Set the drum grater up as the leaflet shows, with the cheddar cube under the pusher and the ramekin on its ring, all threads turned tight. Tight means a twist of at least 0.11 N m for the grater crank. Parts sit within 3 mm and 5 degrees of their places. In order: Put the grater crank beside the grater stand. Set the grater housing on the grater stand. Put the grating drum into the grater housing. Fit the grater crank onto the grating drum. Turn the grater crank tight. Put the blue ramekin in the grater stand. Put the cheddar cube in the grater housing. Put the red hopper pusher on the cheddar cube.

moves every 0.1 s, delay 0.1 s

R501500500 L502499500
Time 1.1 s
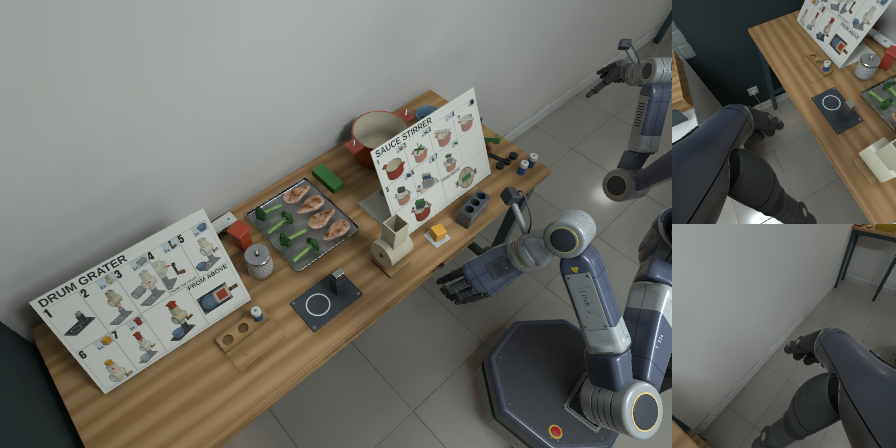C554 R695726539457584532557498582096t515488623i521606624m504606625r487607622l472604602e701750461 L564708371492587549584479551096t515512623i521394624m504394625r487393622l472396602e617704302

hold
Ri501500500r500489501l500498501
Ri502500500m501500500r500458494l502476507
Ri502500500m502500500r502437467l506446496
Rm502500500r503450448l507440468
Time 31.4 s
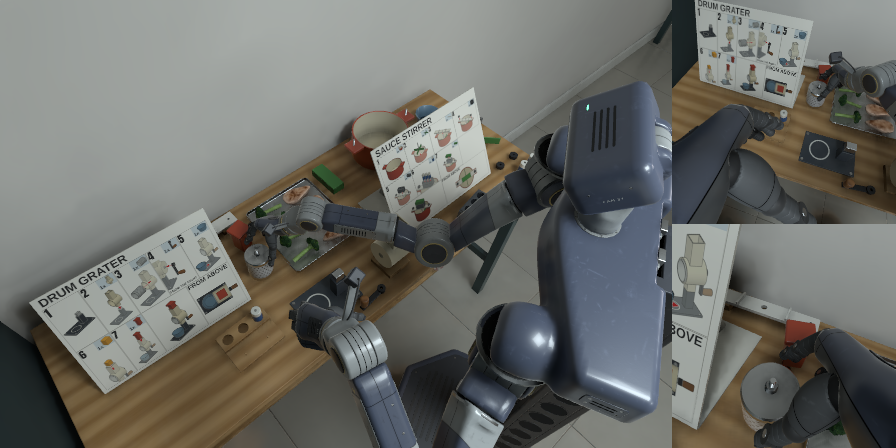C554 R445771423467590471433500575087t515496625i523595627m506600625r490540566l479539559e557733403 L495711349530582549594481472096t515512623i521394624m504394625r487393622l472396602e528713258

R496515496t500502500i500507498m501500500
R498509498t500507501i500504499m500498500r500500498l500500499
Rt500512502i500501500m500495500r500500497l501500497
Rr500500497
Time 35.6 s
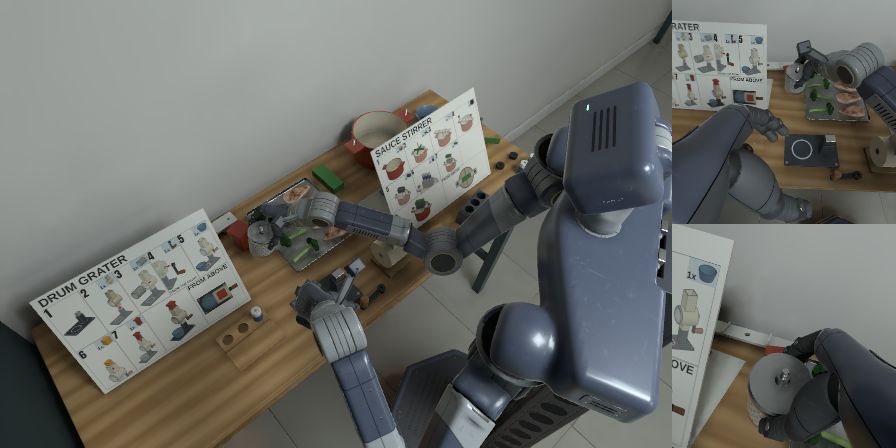C554 R450754428454587484441484579065t515507625i523588627m506586625r490542556l478541551e564739400 L497712358541582539583484446078t515499625i524406626m506406625r490460566l478461560e520714265

R530462525506504510500 L507501521500518502500
R532464526505503510500 L508502521500518502500e484497515
R533465528504502509500 L508502521501517502500e485496517
R534466528503502509500 L509502522501517502500e485498519
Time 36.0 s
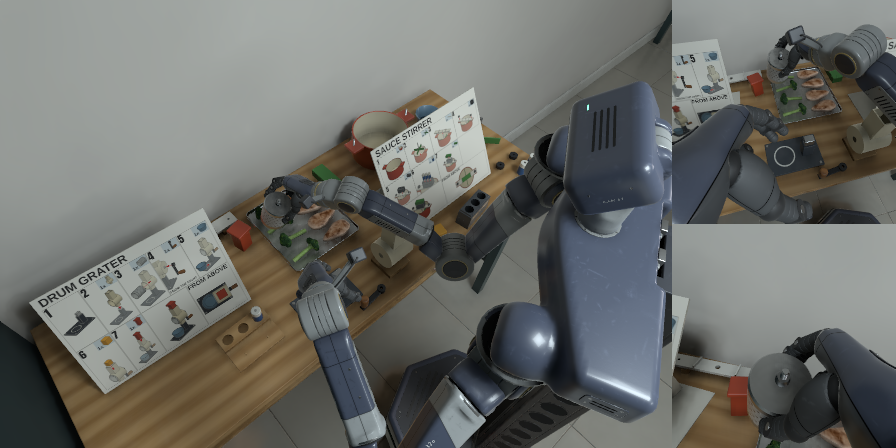C554 R462737439441580495450468580065t515507625i523588627m506586625r490542556l478541551e572745400 L500713366547584528566487426080t515501624i524406626m506406625r490460566l478461560e513713272

R535468528502501509500 L509502523501518502500e484498522
R536470528501500509500 L509503523501518503500e484497524
R537471529500500510500t499528496i501496500 L510503523501518502500e485497524
R538471528500500510500 L510503523501517502500
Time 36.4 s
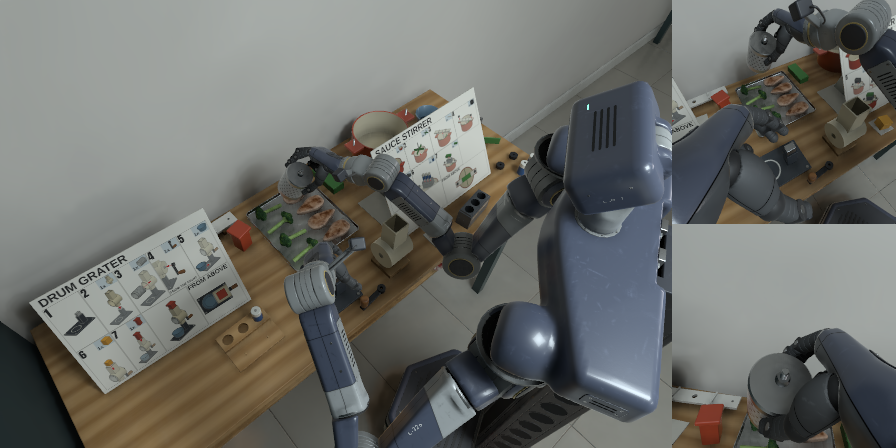C554 R477723451430572499456459580065t515507625i523588627m506586625r490542556l478541551e578749404 L503714375550585515544490411080t515501624i524406626m506406625r490460566l478461560e506711281

R539472528499499510500 L511503524501517502500
R540474527498499510500 L511504525502518502500
R542475527498499510500 L511505525502518502500
R542476527497498510500 L512505525501517502500
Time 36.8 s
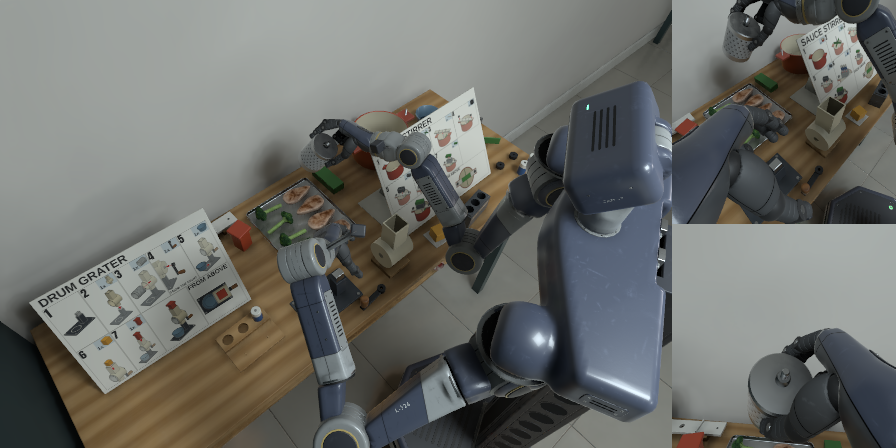C554 R493711463420560497462454580065t514507625i524588627m506586625r490542556l478541551e582752409 L507716386550586503518493402080t515501624i524406626m506406625r490460566l478461560e501710293

R543477526497498511500 L513505526501517501500
R544478525496498511500 L513505527502518501500e492492534
R543480523495498511500 L513506527502518502500
R542481521495497512500 L513506527502517502500
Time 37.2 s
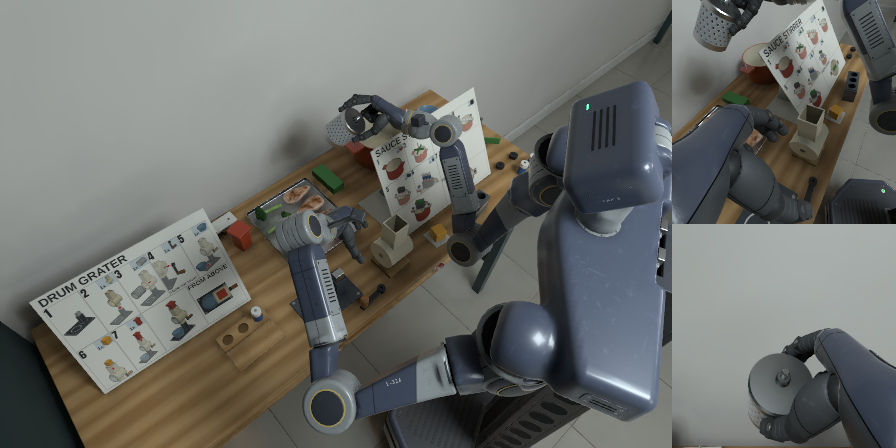C554 R511701474412547492467452581065t514507625i524588627m506586625r490542556l478541551e584752415 L512718397548587491491495401080t515501624i524406626m506406625r490460566l478461560e497708307

R537485517496497510500t502528497i499497501 L514507528502517501500
R529488512496498508500 L515507528502517501500
R518493507497499505500 L516507528502518501500
R508497502499499502500 L517507528502518501500
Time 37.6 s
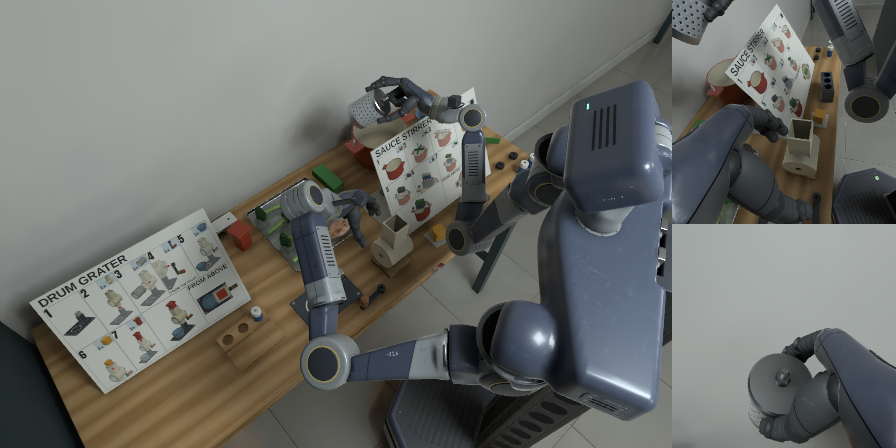C554 R526694482406533487472453583065t514507625i524589628m506586625r490542556l478541551e585752420 L518722409543588481465497406080t515501624i524406626m506406625r490460566l478461560e496706324

L518508529502517501500e509490543
L518509529502517501500e512488545
R501499499 L518508529502517501500e516488544
L518508528502516501500e520489543
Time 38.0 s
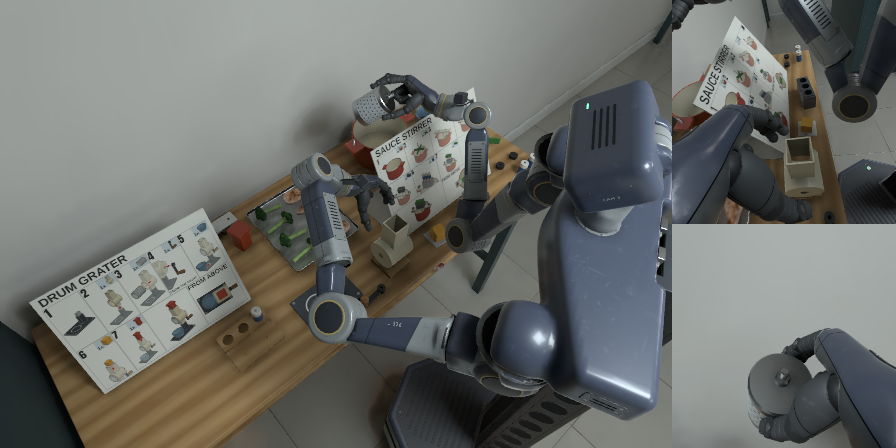C554 R528693483406531486472453584065t515507625i524589628m506586625r490542556l478541551e585752421 L525726422536589473441499419080t515501624i524406626m506406625r490460566l478461560e500702343

L516507524502514501500e521489539
L513505517502511501500e518490530
L508503510501506501500
L503501503501502500500
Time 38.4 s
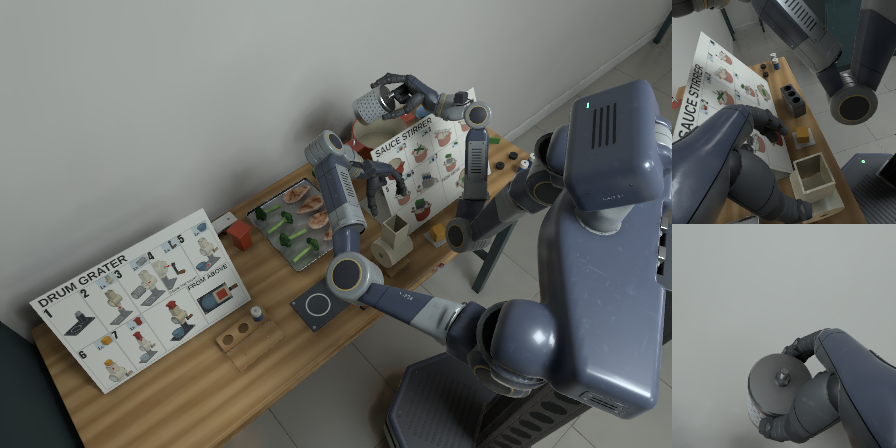C554 R528693483406531486472453584065t515507625i524589628m506586625r490542556l478541551e585751421 L531729433528590468425500434080t515501624i524406626m506406625r490460566l478461560e509697360

hold
hold
hold
hold
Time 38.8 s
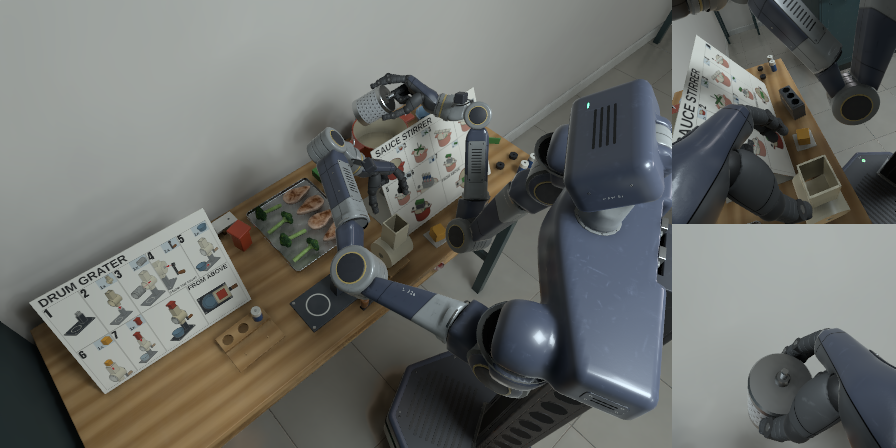C554 R528693483406531486472453584065t515507625i524589628m506586625r490542556l478541551e585751421 L532729434528591468424501435080t515501624i524406626m506406625r490460566l478461560e510696361

R501499498 L501500498
L500500496
R500499497
hold
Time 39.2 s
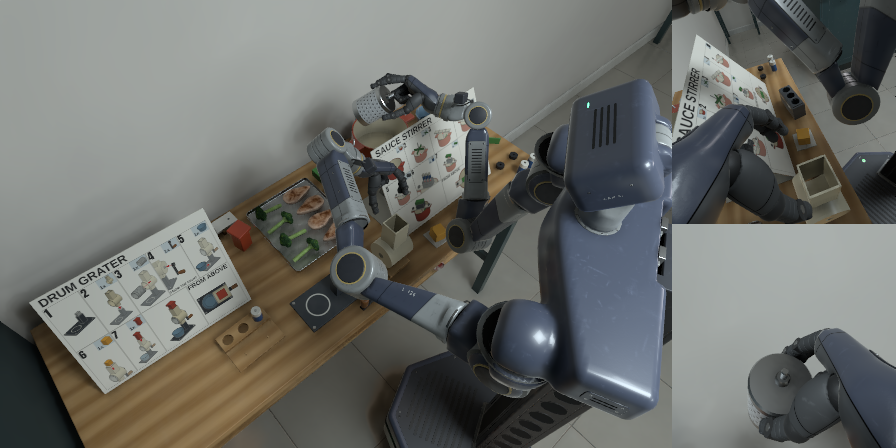C554 R528693483406531486472453584065t515507625i524589628m506586625r490542556l478541551e585752421 L532729434528591468424500435080t515501624i524406626m506406625r490460566l478461560e510697361

hold
hold
L504510495
L506520491500501501500t500496500i500503500m500504500
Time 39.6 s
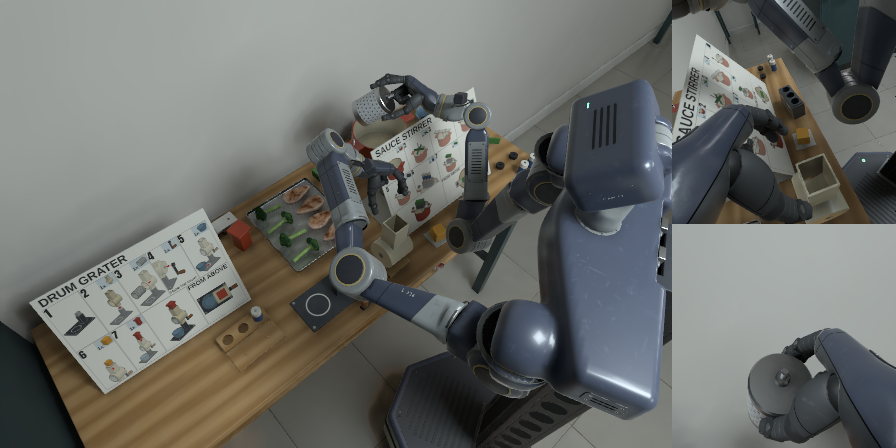C554 R528693483406531486472453584065t515507625i524589628m506586625r490542556l478542551e585752421 L532729433528591468424500435080t515501624i524406626m506406625r490460566l478461560e510697361

L506524489t500495500i500504500m500505500
L505523490t500495500i500504500m500505500
L505520491t500496500i500504500m500503500
Rt502528497i499496500 L505517493t500496500i500501500
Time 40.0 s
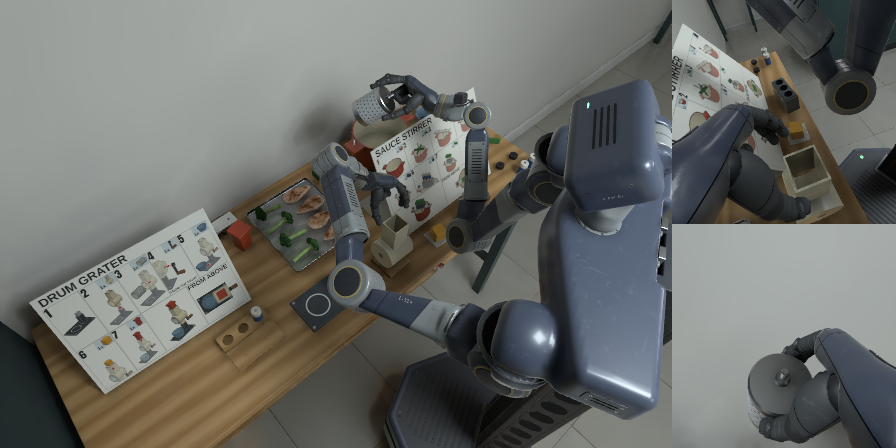C554 R528693483406531486472453584065t515507625i524589628m506586625r490542556l478541551e585752421 L534739430527591468423500436071t515496624i524410626m506411625r490460566l478461560e509704357

L505516493t500490500i500504500m500505499r500499498l501499498e498507494
L506516493t500498500i500501500m500502500r500499500l501500500
L505515493t500502500m501500500r500500501
L504514493
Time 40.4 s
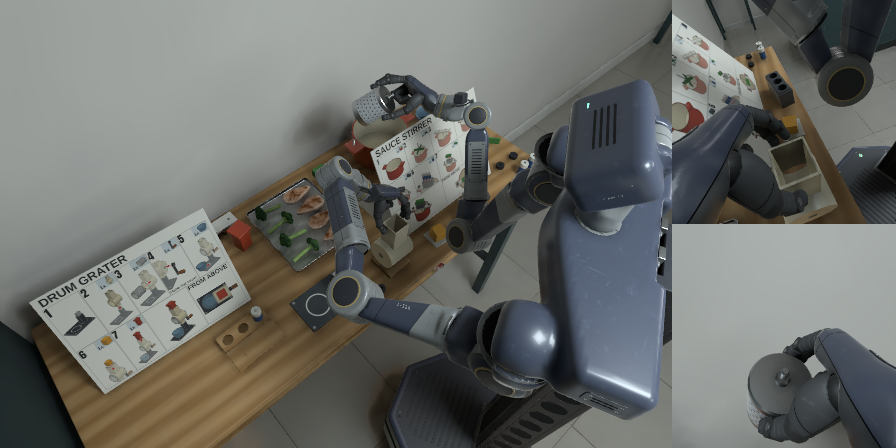C554 R528693483406531486472453584065t515507625i523588628m506586625r490542556l478541551e585752421 L536747428527591468424500436060t515489624i524413626m506415625r490459565l479461558e508708354

L503508495
Lm500499500
L501499499
Lt500496500i500503500m500504500
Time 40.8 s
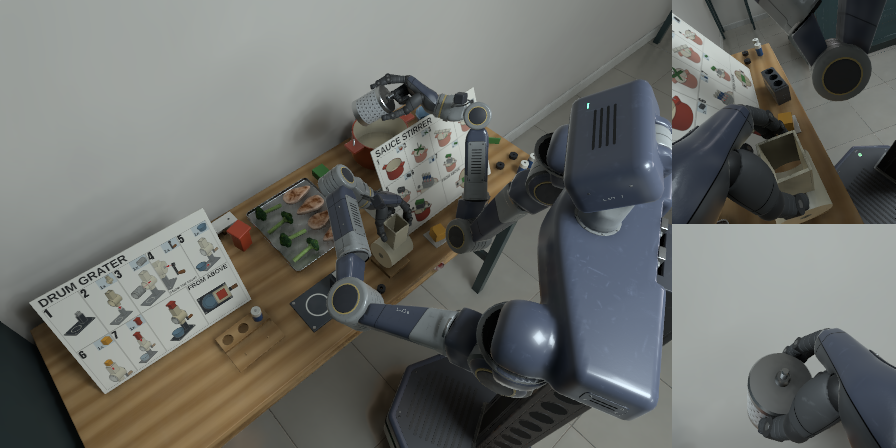C554 R528693483406531486472453584065t515507625i523588628m506586625r490542556l478541551e585752421 L537751426527591468424500436065t515493624i524413626m507413625r490460566l479461559e508711352

Li500504500m500505500
Lt500496500i500504500m500505500
Lt500496500i500504500m500505500
Lt500496500i500504500m500505500
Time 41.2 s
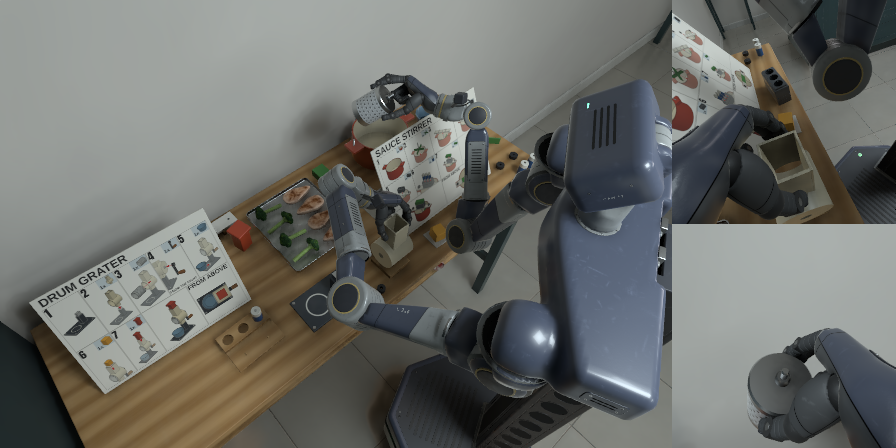C554 R528693483406531486472453584065t515507625i523588628m506586625r490542556l478541551e585752421 L537751426527591468424500436058t515490624i524416626m507417625r490460566l479461559e508711352

Lt500496500i500505500m500505500
Lt500496500i500505500m500505500
Lt500496500i500505500m500505500
Lt500501500i500506500m500499500
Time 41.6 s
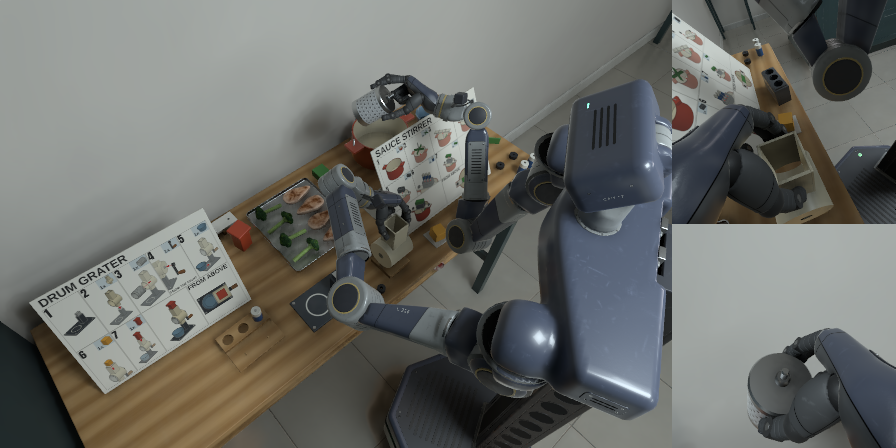C554 R528693483406531486472453584065t515507625i523588628m506586625r490542556l478541551e585752421 L537751426527591468424500436049t515486625i524422626m507423625r490460566l479461559e508711352

Rt500528496 Lt500499500i500501500m500501500
Lt501486498i499505499m499506498r500500498l500499499
Lt502472494i499511497m499513496r500500497l500500497
Lt503466491i498516496m499516495r500500497
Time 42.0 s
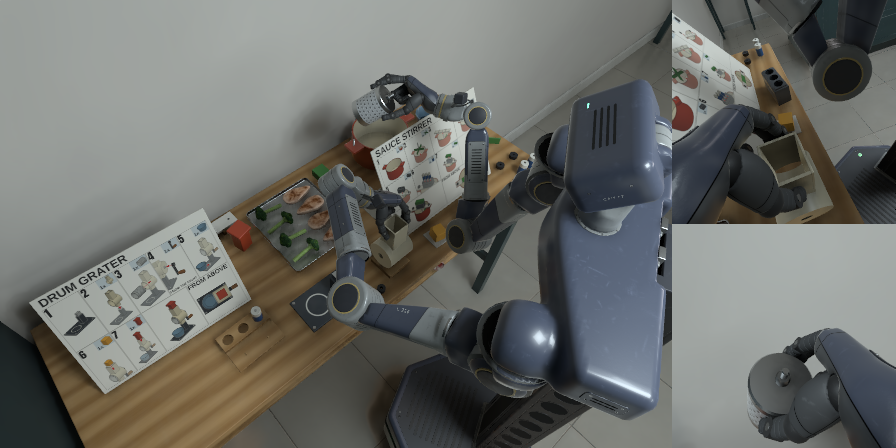C554 R528693483406531486472453584065t515507625i523589628m506586625r490542556l478541551e585752421 L537751426527591468424500436046t515485624i524424626m506424625r490460565l479461559e508711352

Lr500500497l501500497
Lt502467491i499517496m500517495r500500497
Lr500500497l501499498
Lr500500497l500500498
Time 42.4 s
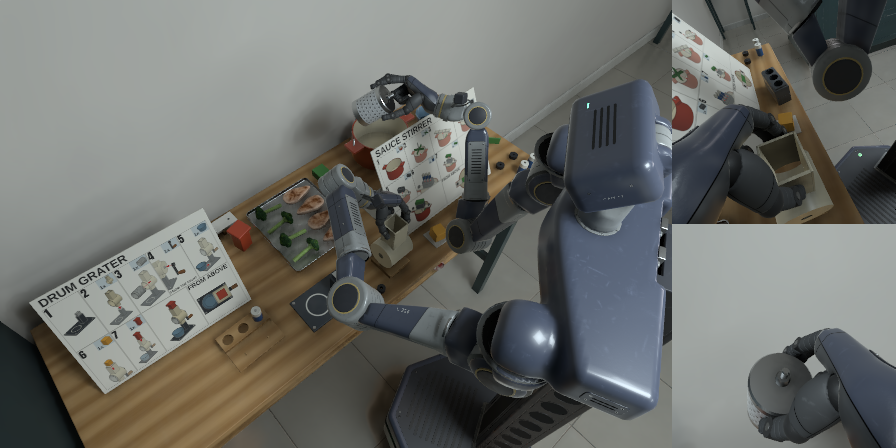C554 R528693483406531486472453584065t515507625i523589628m506586625r490542556l478541551e585752421 L537751426527591468424500436044t515484624i524425625m506425625r490460561l479461555e508711352

R500500497 L500497498
R496503489502501497500 L500486498500499500500r500499497l500500498
R491507480505502494500 L498473496499497500500
R486513471508502492500 L490464490498492499500
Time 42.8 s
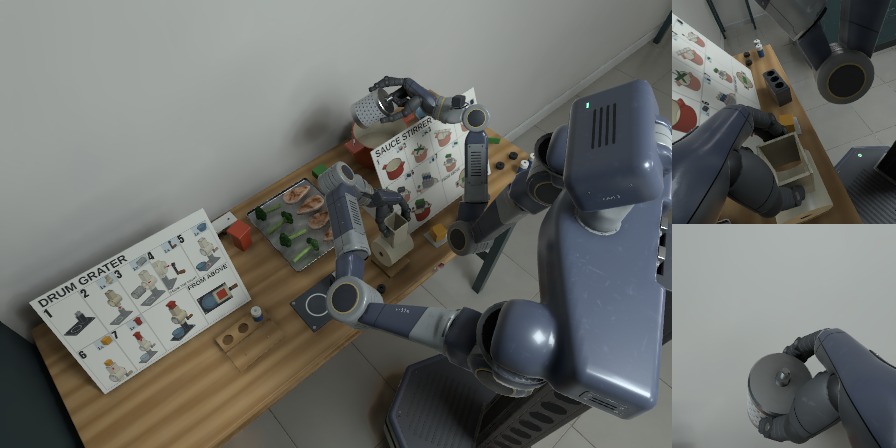C554 R527695480407534487471452583065t515507625i523589628m506586625r490542556l478541551e586752419 L537747426527591468424499435044t514484624i524425625m507424625r490460558l479460553e508710352

R484518465510502490500 L482461485497487498500t504466491i498517497r499499499l500499499e484487481
R483522463511502488500 L477463481496484498500
R484526463511501488500 L475466480496483498500
R486529465511501489500 L475468480496482498500r500499499l500499499
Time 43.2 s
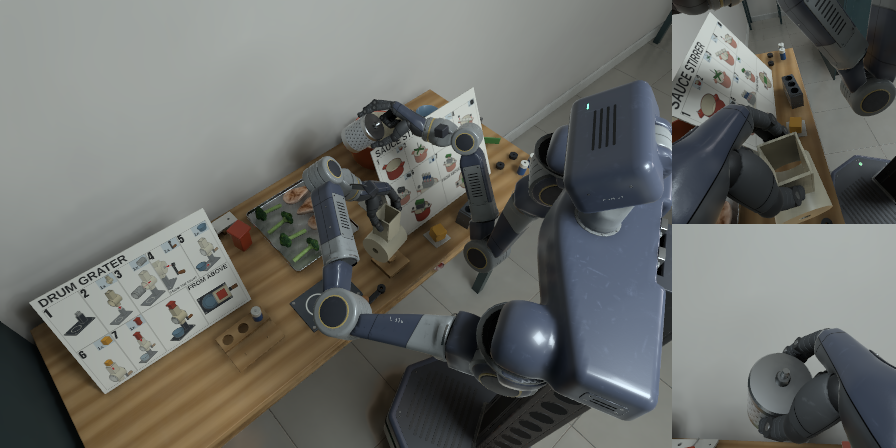C554 R519704466414550496465446576065t515507625i523589628m506586625r490542556l478541551e596756411 L529731420535588470439497421044t514484624i524425625m507425625r490459557l478459552e502705344

R487531466511501489500 L476468481495482499500
R488532467511500489500 L476468480495482499500
R489533468511500490500t499528496 L476468480495482498500e490484475
R490535469510500490500 L475468480495482498500
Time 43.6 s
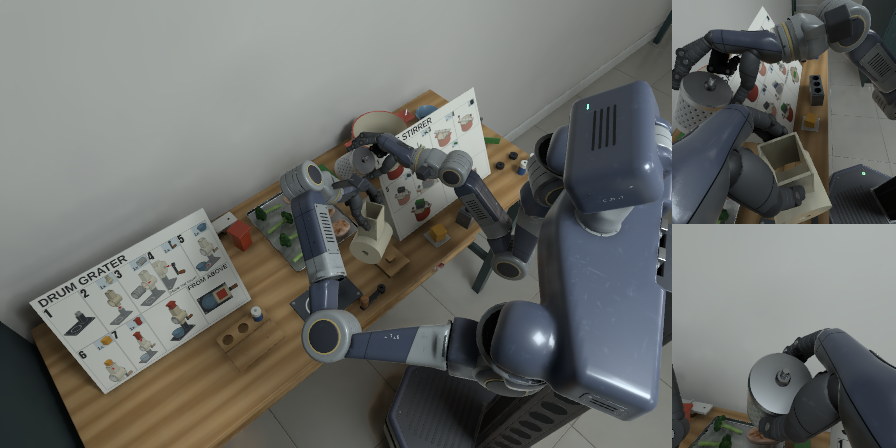C554 R514719453423564507456440567065t515507625i523589628m506586625r490542556l478541551e612758407 L518717412545586475463493408044t514484624i524425625m507425625r490458556l478459551e497702333

R490536471510500490500 L475468480496482498500
R491535474510500492500 L476469481496482498500
R493532478509499493500 L477470482495483498500
R496526483507499494500 L480473486493484499500
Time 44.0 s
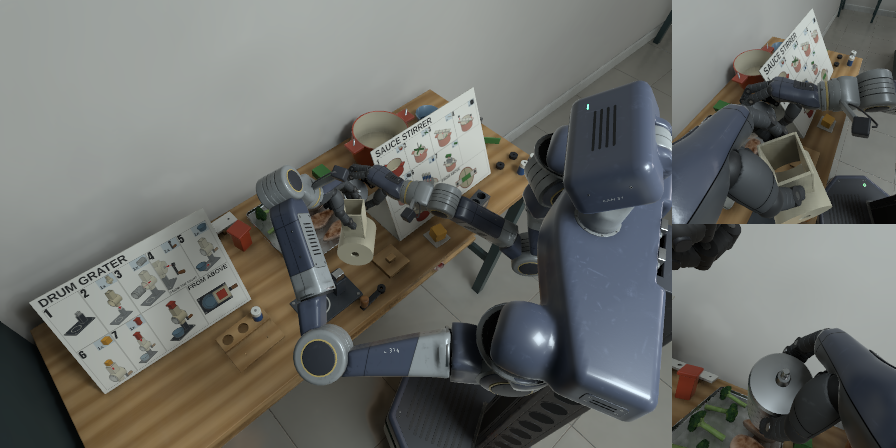C554 R509735441432572516448437558065t514507625i523588628m506586625r490542556l478541551e623758409 L507704404554583483489487401044t514484624i524425626m507425625r490458556l478459551e493695322

R497518489504500496500 L484479490491484499500
R499510494502500498500 L488484495489484499500e498477498
L490489499488485499500e499478501
L492493502488486499500t505466490r500499500e500480506
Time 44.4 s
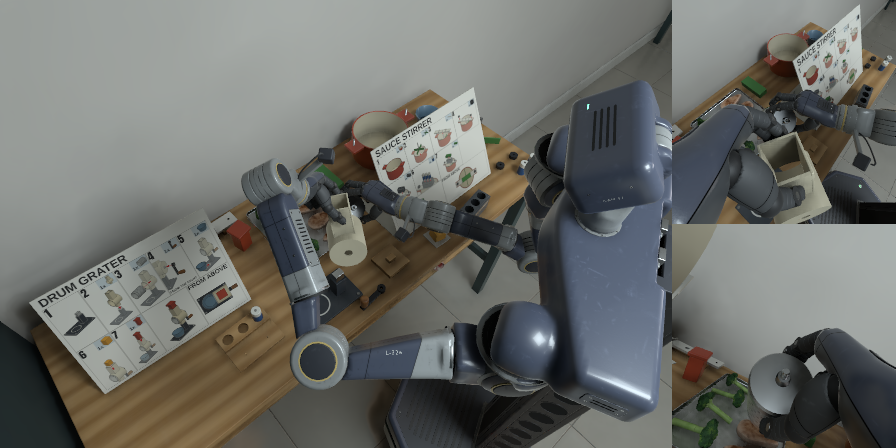C554 R508742437436574520444437554065t514507625i523588628m506586625r490542556l478541551e626757410 L500695401559579485512473404044t514484624i524425626m507425625r490458556l478459551e492687318

L493497504487487500500
L494500504487487501500
L494504505487487501500
L494507505487487502500
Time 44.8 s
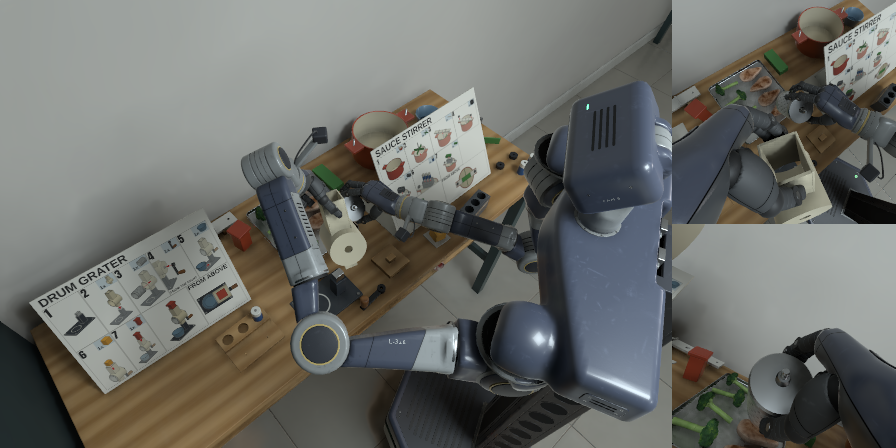C554 R508742437436574520444437554065t514507625i523588628m506586625r490542556l478541551e626757410 L496695402562576483531456416044t515483624i524425626m507424625r490457556l478459551e493679321

L494510504488486503500
L494513504488486503500
L494514503489487503500
L497509502494492503500
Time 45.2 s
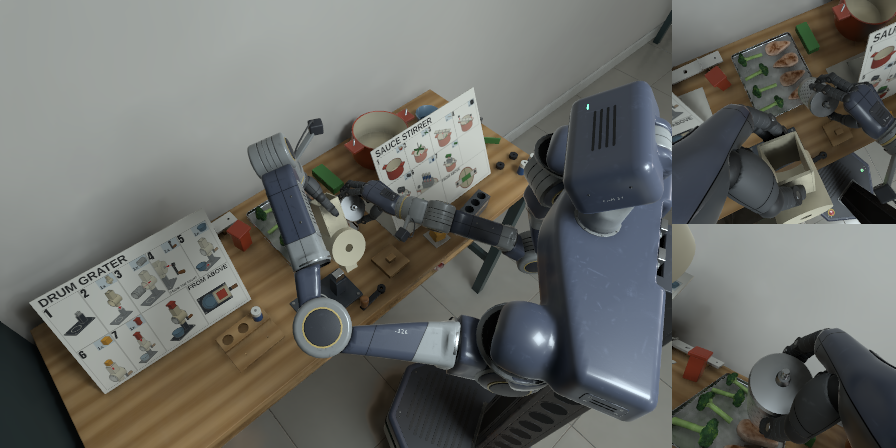C554 R508742437436574520444437554065t514507625i523588628m506586625r490542556l478541551e626757410 L493700404563575482549443434044t515483624i524425626m507424625r490457556l478459551e493675325

L500502500498497501500
L501499499
hold
L501500499499499501500
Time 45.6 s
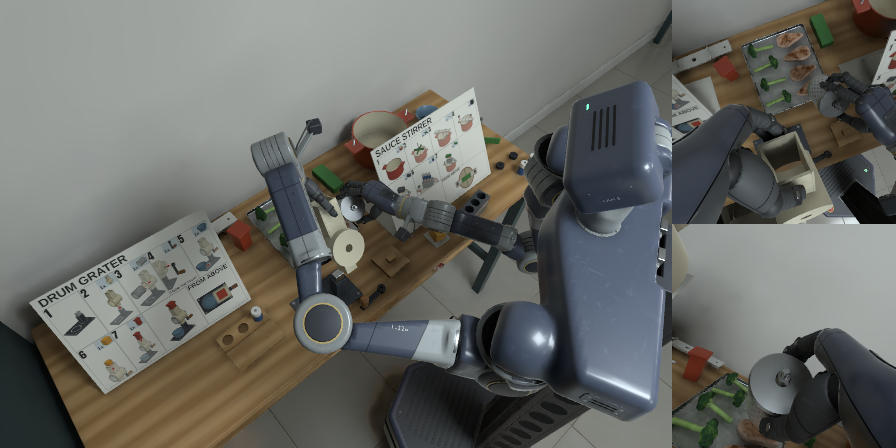C554 R508742437436574520444437554065t514507625i523588628m506586625r490542556l478542551e626757410 L492702405563575483553441438044t515483624i524425626m507424625r490457556l478459551e493675326

L497508500496494503500
L493517501492488504500e501497504
L492521502491485505500e501497505
L491522501492485507500e501498503
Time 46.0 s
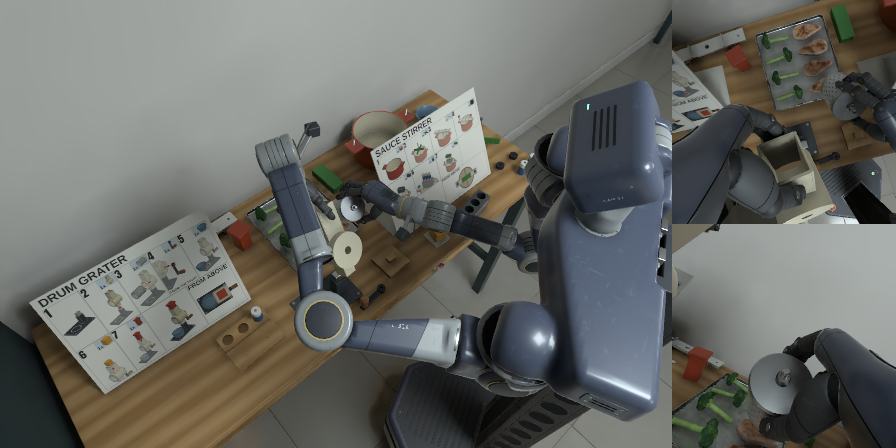C554 R508742437436574520444437554065t514507625i523588628m506586625r490542556l478541551e626757410 L490707405562577484562440450044t516483624i524425626m507424625r490457556l478459551e494675327

L491523500493485508500
L490523500493484508500
L490522500494484508500
L489521500495484509500
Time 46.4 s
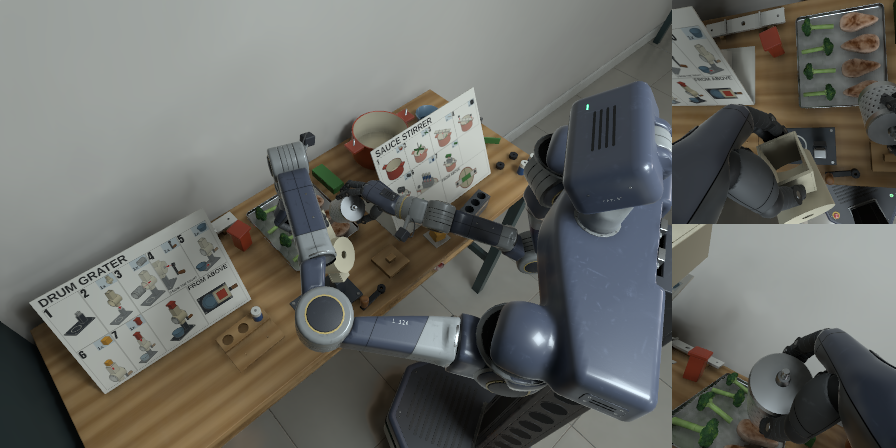C554 R508742437436574520444437554065t514507625i523588628m506586625r490542556l478542551e626758410 L485718406556582490578444473044t516483624i524425626m507424625r490457556l478459551e494675328

L489520500496484509500
L489518501497485509500
Rt501528496 L489515502498485510500
L489513503499484511500
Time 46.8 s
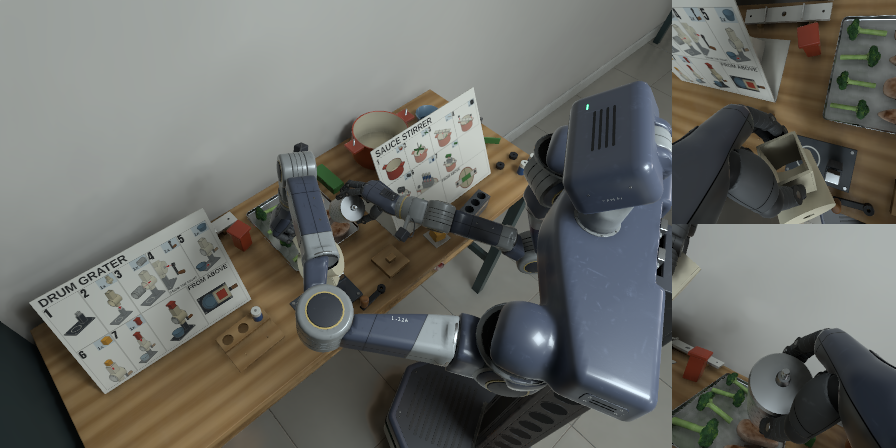C554 R508742437436574520444437554065t514507625i523588628m506586625r490542556l478541551e626758410 L479727407546589497589454496044t516483624i524425626m507424625r490457556l478459551e494676329

L488511504500484511500e502497506
L488508504501485511500e502496507
L488504505501485511500
L488502507502486511500
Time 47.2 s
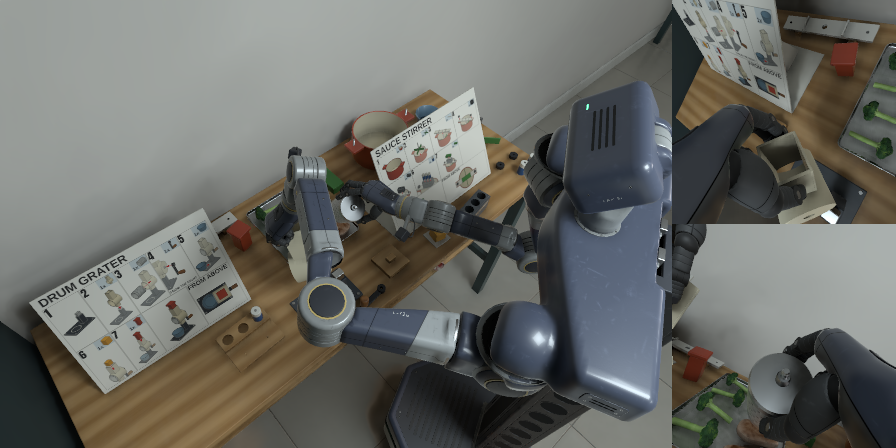C554 R508742437436574520444437554065t515507625i523588628m506586625r490542556l478541551e626757410 L473732409530595507594469518044t516483624i524425626m507425625r490457556l478459551e494676331

L488499508503486511500
L488496509504486511500
L487493509505486512500
L487491510506487512500
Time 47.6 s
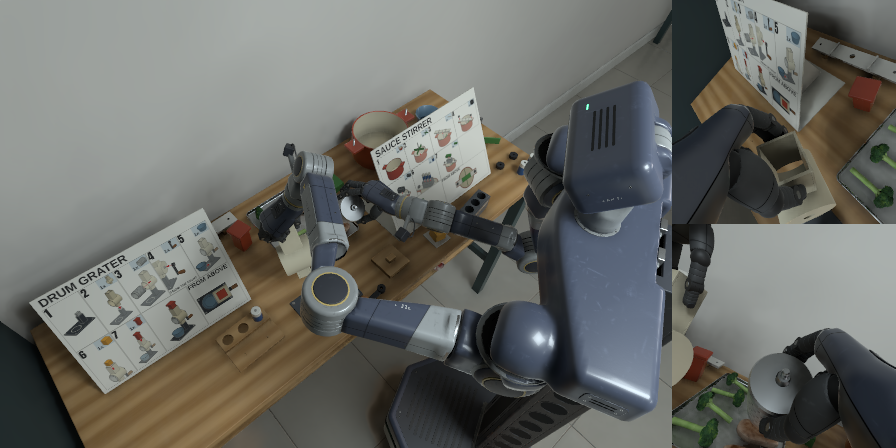C554 R508742437436574520444437554065t515507625i523588628m506586625r490542556l478541551e626757410 L466732414511598516592484537044t516483624i524425626m507425625r490457556l478459551e496676336

L487489511507487512500t502467491i498518496
L487488512507488512500
L488488512508489512500e505497513
L489488512508490511500e506495512
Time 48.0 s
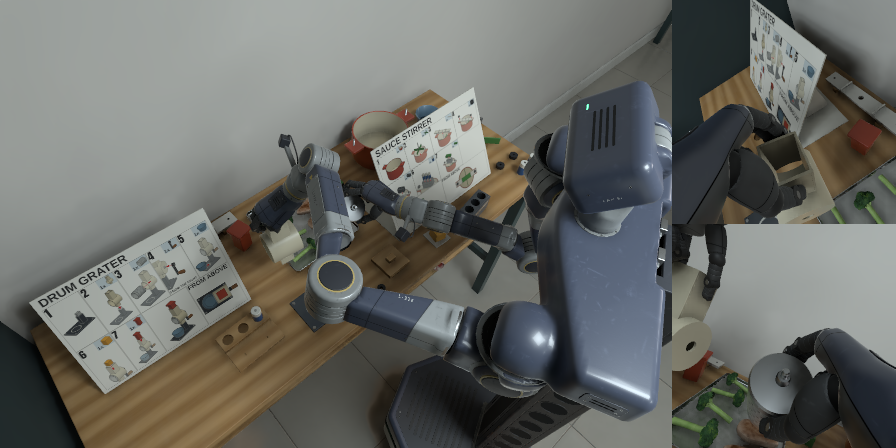C554 R508742437436574520444437554065t515507625i523588628m506586625r490542556l478542551e626757410 L459727420489596526585495552044t516484624i524425626m507425625r490457556l478459551e498675342

L492490510507493509500
L494493507505495507500
hold
L500498499
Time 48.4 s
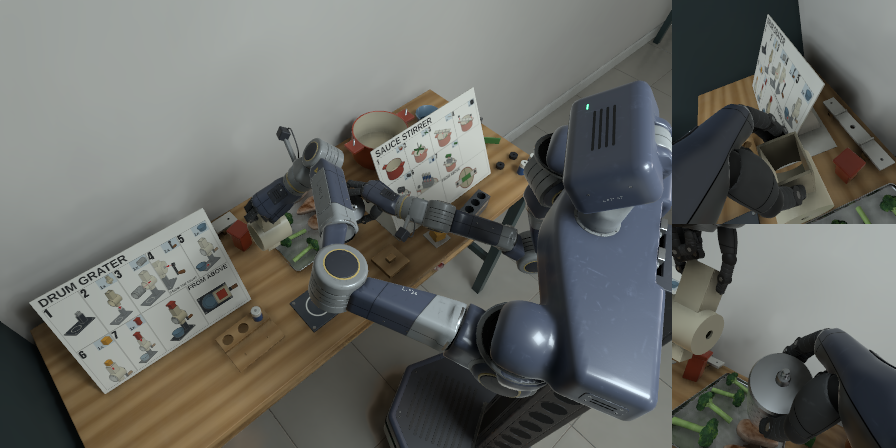C554 R508742437436574520444437554065t515507625i523588628m506586625r490542556l478541551e626758410 L455724424475591533580500561044t516484624i524425626m507425625r490457556l478459551e500674346

hold
hold
B499500500
B492499501
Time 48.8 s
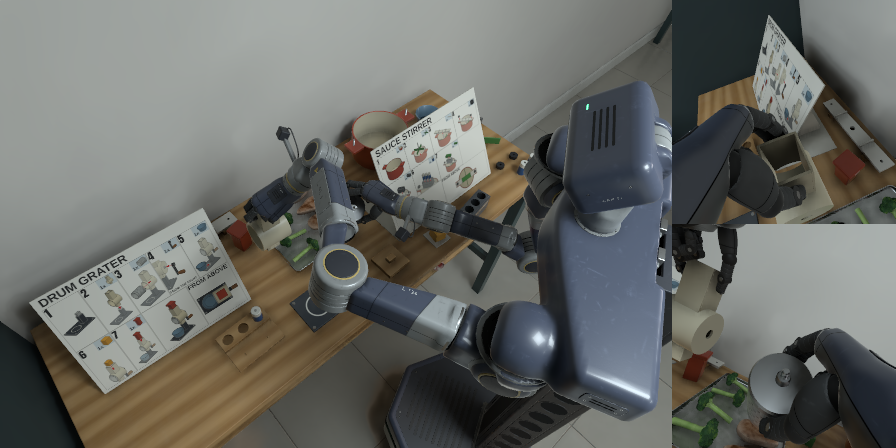C554 R508742437436574520444437554065t515507625i523588628m506586625r490542556l478541551e626757410 L454724424475591533580500561044t516484624i524425626m507425625r490457556l478459551e500674346

B480497502
L504497498501500501500 B466495504
B454494505
B445493506
